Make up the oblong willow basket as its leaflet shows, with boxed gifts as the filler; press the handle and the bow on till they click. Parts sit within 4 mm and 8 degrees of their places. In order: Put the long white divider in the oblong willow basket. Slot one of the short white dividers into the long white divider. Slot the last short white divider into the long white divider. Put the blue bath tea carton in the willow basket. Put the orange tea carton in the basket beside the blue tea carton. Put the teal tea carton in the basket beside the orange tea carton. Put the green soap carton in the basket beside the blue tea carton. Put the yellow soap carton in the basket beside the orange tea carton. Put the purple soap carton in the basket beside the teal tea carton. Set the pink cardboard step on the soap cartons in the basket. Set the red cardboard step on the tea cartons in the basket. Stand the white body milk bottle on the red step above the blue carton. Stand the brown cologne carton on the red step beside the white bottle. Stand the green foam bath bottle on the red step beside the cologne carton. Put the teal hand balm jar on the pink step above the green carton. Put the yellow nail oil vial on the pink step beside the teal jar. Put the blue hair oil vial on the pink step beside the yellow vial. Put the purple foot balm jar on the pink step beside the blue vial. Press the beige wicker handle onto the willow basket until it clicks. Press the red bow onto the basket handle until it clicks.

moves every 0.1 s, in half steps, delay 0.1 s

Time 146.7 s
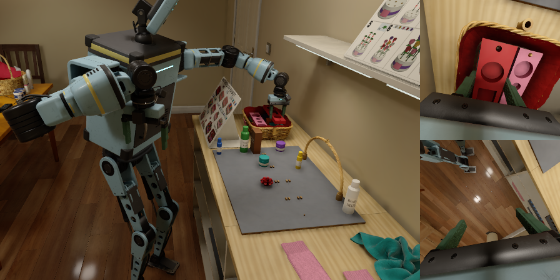C526 R458609464500600500596500473110e389579437 L601662659500600500401500489057e531583679

L500506500
hold
hold
hold
L500508500
L500516500
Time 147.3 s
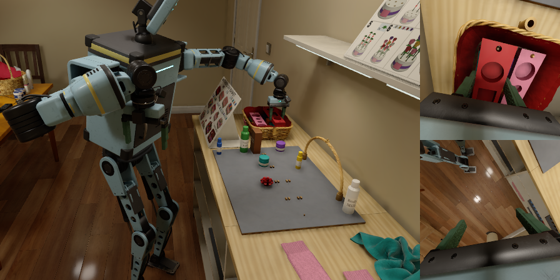C526 R458609464500600500596500473110e389579437 L601664659500600500401500489057e531584678

L500518500
L500516500
hold
hold
hold
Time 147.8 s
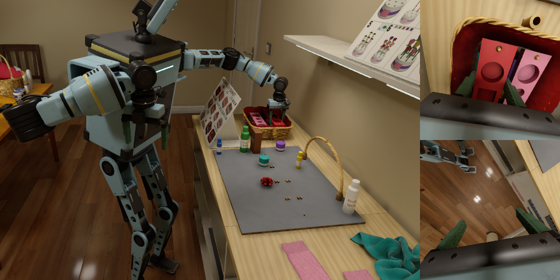C526 R458609464500600500596500473110e389579437 L601668659500600500401500489057e532586678

L500502500500500500515
hold
L500500500
hold
hold
hold
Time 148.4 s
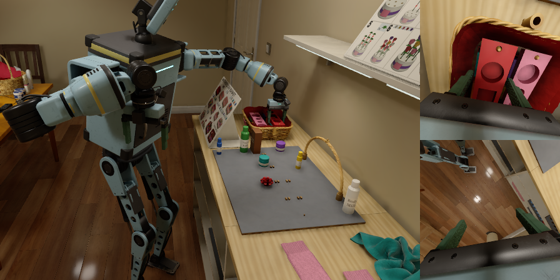C526 R458609464500600500596500473110e389579437 L601668659500600500401500489072e532586678

L500482500
L500460500
L500444498500502500500e495472510
L499438492500506500494
L496446472500526500500
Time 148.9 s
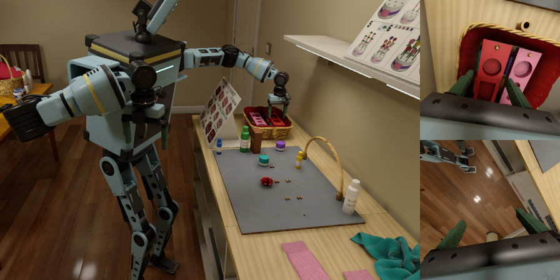C526 R458609464500600500596500473110e389579437 L601659658500600500401500490072e531583679

L494458449500544500500
L493464435500558500500
L493462429500564500500
L491464427502564500500
L491464427500564500500e516480473
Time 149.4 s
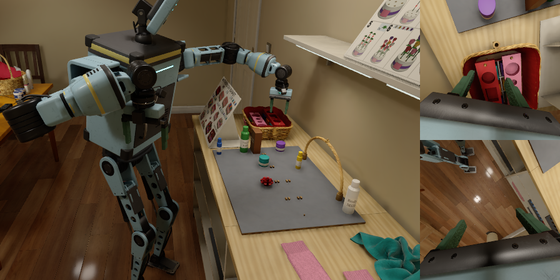C526 R458609464500600500596500473110e389579437 L599648643500600500407500536066e532578678

L493466431500562502500
L493468437500556502500
L494478451500542500500
L496484468500528500500
L499492484500514500500
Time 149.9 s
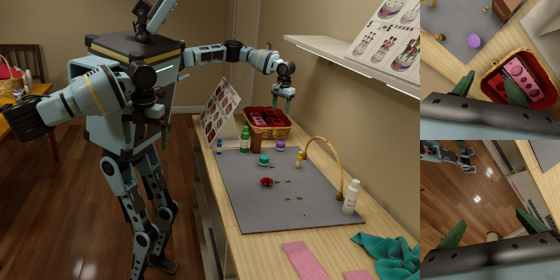C526 R458609464500600500596500473110e389579437 L598640627500600500435500576066e535574671

hold
L500500500
hold
B501499499
B504495494
L500500500 B511488483
B518480471
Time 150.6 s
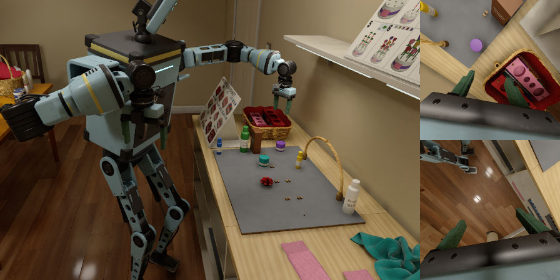C526 R457609463500600500596500471110e388579437 L599639623500600500439500579066e537574669

B524473462
B527469458
B528469457
B526472460
B521476467
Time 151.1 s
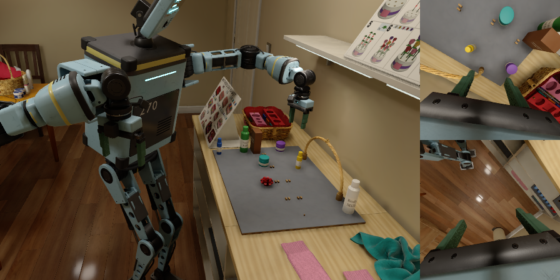C526 R446610442500600500591500459110e374579425 L608639582500600500450500587066e553574635

B514484478
B507492489
B506495491
B514490481
B526481465
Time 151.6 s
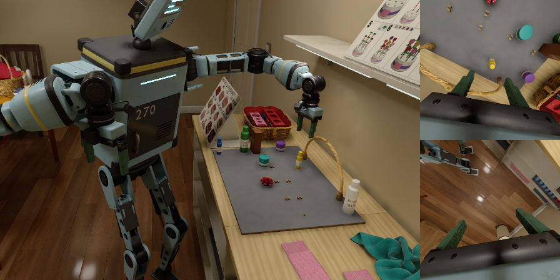C526 R438609431500600500588500452110e365579420 L610639558500600500457500590066e560574614

B535473454
B540470449
B538471451
B531476459
B521484472
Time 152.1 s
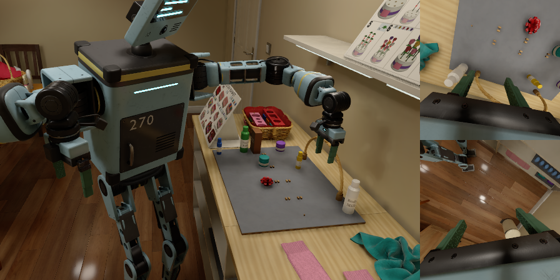C526 R422610408500600501578501437110e350579411 L614639502500600501474499596066e574574572

B509493488
hold
hold
hold
hold
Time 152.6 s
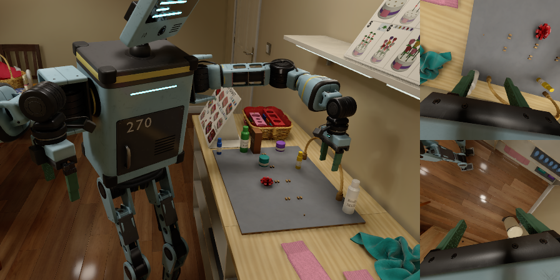C526 R419609405500600500576500435110e345579409 L614639493500600500477500597066e576574559

hold
hold
hold
hold
hold
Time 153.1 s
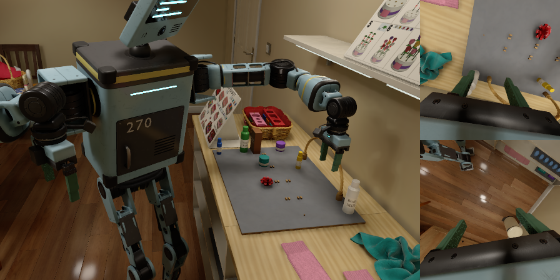C526 R419609405500600500576500435110e345579409 L614639493500600500477500597066e576574559

L519502493503500490500
L538506488504500482500
L559508482506502472500
L573510477508502465500
L577512473509502460500
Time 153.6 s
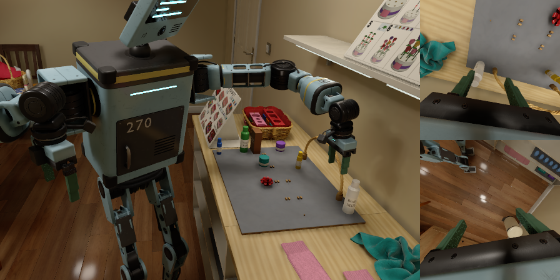C526 R419609405500600500576500435110e345579409 L621640490513599503477500597066e576574554

L574516476507500463500
L558528483506500472500
L537542490503502480500e499516468
L519546495502502489500
L507540497
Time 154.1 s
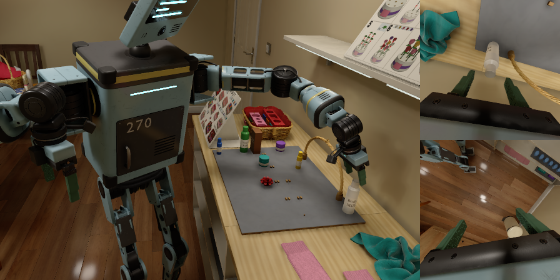C526 R419609405500600500576500435110e345579409 L638648485540591509478500598066e576578543

L500524500
hold
L500500500
hold
hold
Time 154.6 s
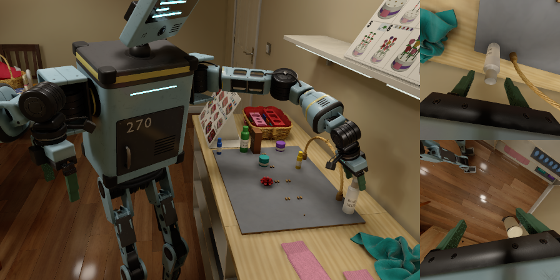C526 R419609405500600500576500435110e345579409 L639652485541591509478500598066e575580541

hold
L503506501
L506512504500498500500
L504516505
L503518501
L502526499
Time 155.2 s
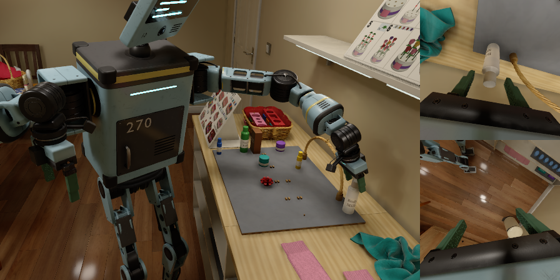C526 R419609405500600500576500435110e345579409 L639655485541591510478500597066e575581540

L500534500500500500485
L498534501
L500528500
L500516500
hold
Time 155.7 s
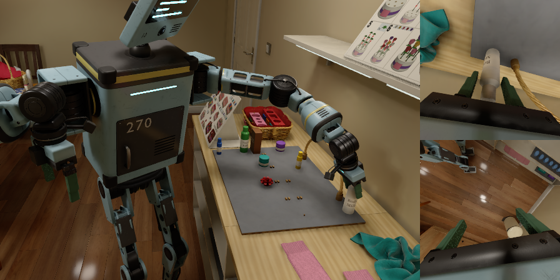C526 R419609405500600500576500435110e345579409 L639663485541591510477499597051e575586539

L500500500
L500500500500500500485
hold
L500500500
hold
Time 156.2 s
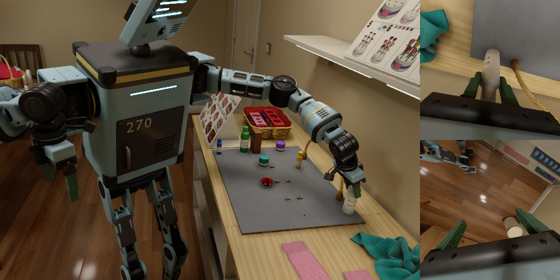C526 R419609405500600500576500435110e345579409 L639663485541591510477500597039e575586538

hold
L500500500500500500496
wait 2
L496480501
L489460504499496498500
L466450517499486498500e507458536
L438454534500476500500
L422454553501468502500
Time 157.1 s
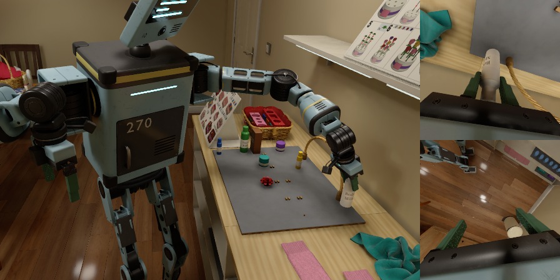C526 R419609405500600500576500435110e345579409 L634655488541590512471500596039e576581543

L417454570501462502500
L431456590501458502500e498474584
L450456606500458500500e493480590
L468456615500458500500
L478456617501458502500
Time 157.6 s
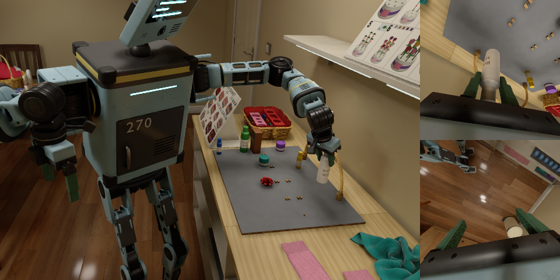C526 R419609405500600500576500435110e345579409 L617643510534591525440501580039e576573564

L484456615501460502500
L487460607503464501500
L489470583502470499500
L493478556500480500500
L496488529503490501500
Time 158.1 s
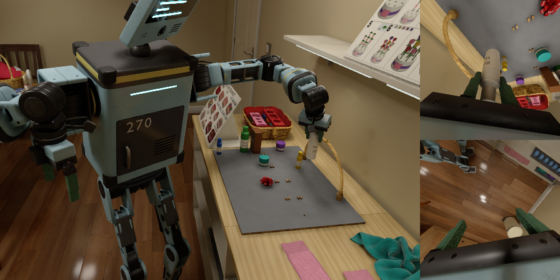C526 R419609405500600500576500435110e345579409 L613634535525591534419501558039e570575587

hold
L502498499500498500500
hold
L500500500 B499501501
B493505507
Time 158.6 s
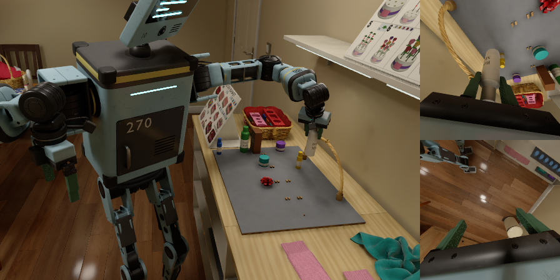C526 R419609405500600500576500435110e345579409 L612632539523591535416500554039e569576589

B483512518
B471519530
B462525539
B457528544
B457528544
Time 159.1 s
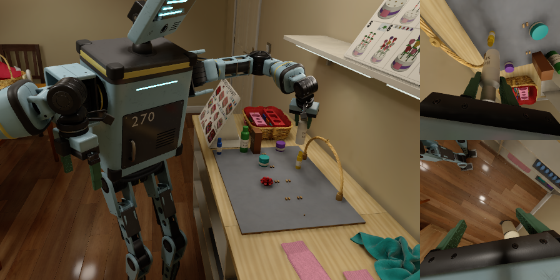C526 R428609419500600500582500442110e353579415 L608632571519591538411500545039e562576613

B462525539
B471519530
B483512519
B493505509
B495505507
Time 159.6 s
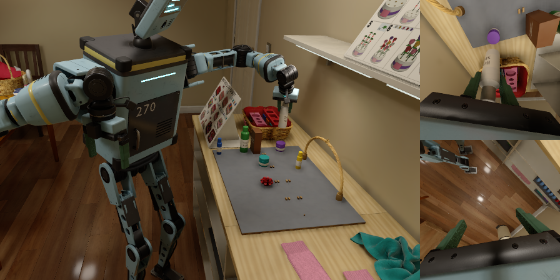C526 R437609438500600500588500452110e364579426 L598632610515591539406500535039e546576649

B490511514
B482520524
B474526531
B470530536
B469531537
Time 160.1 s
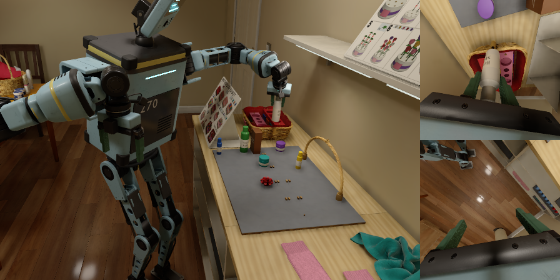C526 R445609450500600500591500459110e372579432 L592633635511591540404500528039e538576667

B470530536
B474527533
B479522527
B485515518
B493507509
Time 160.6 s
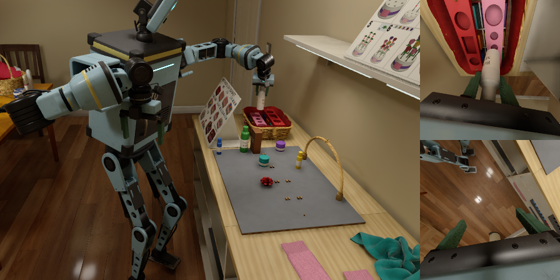C526 R455609473500600500596500471110e385579446 L578633674507591541401500516039e520576700

hold
hold
hold
hold
hold
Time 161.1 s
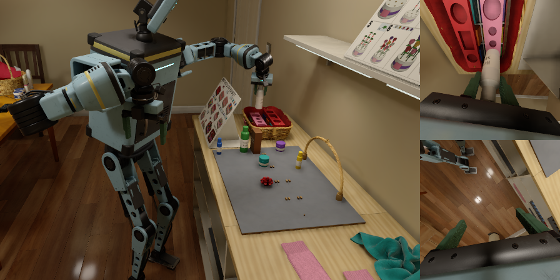C526 R456609473500600500596500471110e386579447 L578632675506591542401500515039e518576703

hold
hold
hold
hold
L513502511
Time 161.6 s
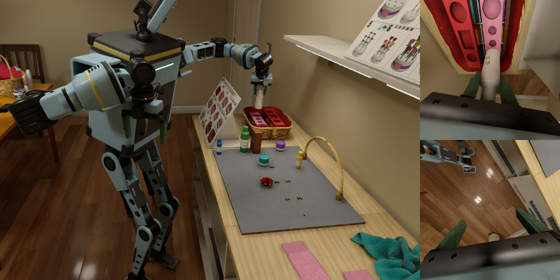C526 R455609473500600500596500471110e386579448 L577632675506591542401500515039e517576704

L531504524
L552508539
L565512550
L567516552
L563518548
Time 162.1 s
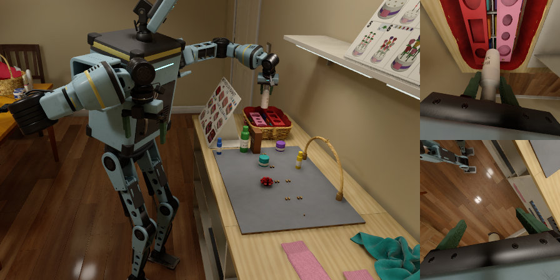C526 R455609474500600500596500471110e386579448 L589635684506591541401499515039e520576701

L544524535
L523526517
L510516507
hold
L500500500
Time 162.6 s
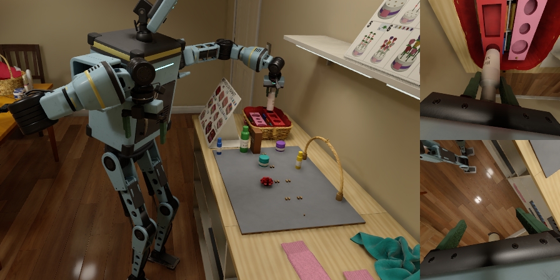C526 R455609474500600500596500471110e386579448 L598640691506591542401500515039e524577697

hold
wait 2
L500504496
L500508492
L500510492
L500512494
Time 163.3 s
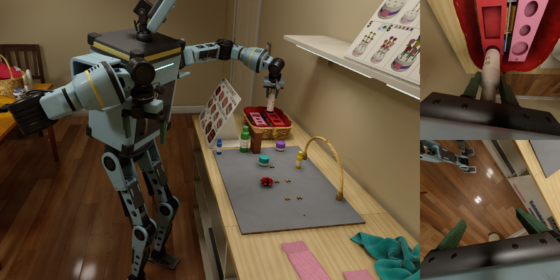C526 R455609474500600500596500471110e386579448 L598641690506591542401500515039e525577696

L500518496e502498496
L500524498e504498494
L500522500
L498518502
L500510500
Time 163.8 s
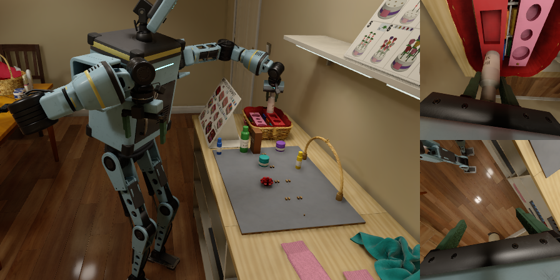C526 R455609474500600500596500471110e386579448 L598646689506591542401500515039e526577695

hold
hold
L500500500
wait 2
L500502500500500500515
hold
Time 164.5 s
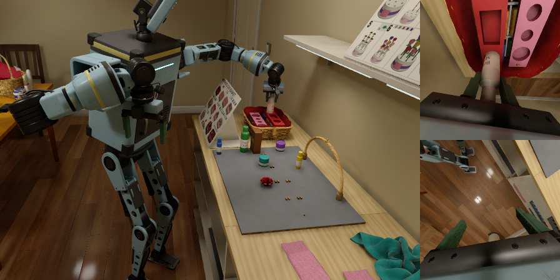C526 R455609474500600500596500471110e386579448 L598647689506591542401500515039e526578695

hold
hold
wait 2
L497490488498506500500
L490482469496512500532
L482484441492522502500
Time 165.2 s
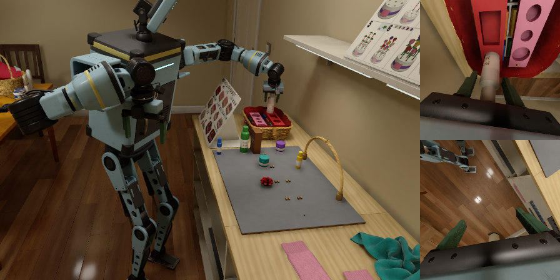C526 R455609474500600500596500471110e386579448 L597647688507591541401500517054e526578695

L473496416488534503500
L466502398486540505500
L462506392486542507500e502494498
L463506386485546509500e509494490
L463504388487546509500e513496485
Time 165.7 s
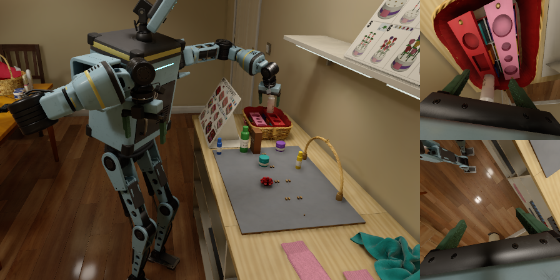C526 R455609474500600500596500471110e386579448 L590646666515595528411500546086e524577697

L461504387487544509500e520492475
L459506387487544511500
L459504387489544513500
L459504387489544513500
L459504389491544513500e533494450
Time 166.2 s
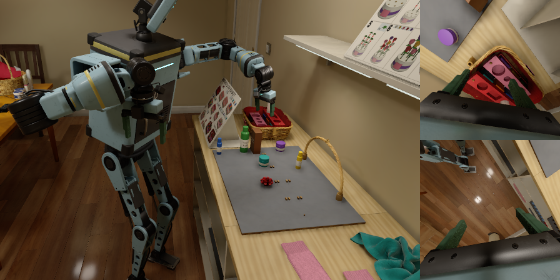C526 R455609474500600500596500471110e386579448 L579647635514598511438500579086e529576690

L458504391491544515500e534492442
L460504395493542516500e534496438
L464504406495538514500e530500438
L470516432497530510500e523506449
L483514455496520506500
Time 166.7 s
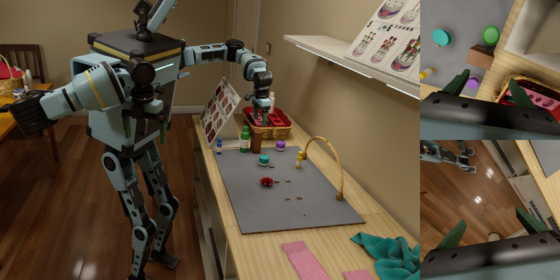C526 R455610474500600500596500471110e386579448 L569648606503600502474499596086e539575674

L491512479
hold
L500500500500500500500
hold
hold
hold
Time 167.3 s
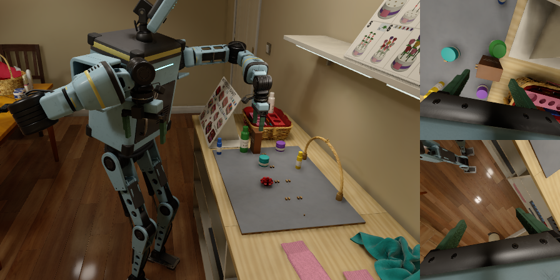C526 R455609474500600500596500471110e386579448 L566650600500600500483500598086e540576670

L500508500
L498516498
L498520496
L500522498
L500534500
L500544500500500500485
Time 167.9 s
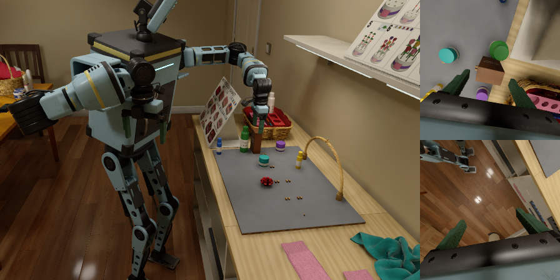C526 R455609474500600500596500471110e386579448 L566654600500600500482500598086e541578669

L500542500
L500532500
L500518500
hold
hold
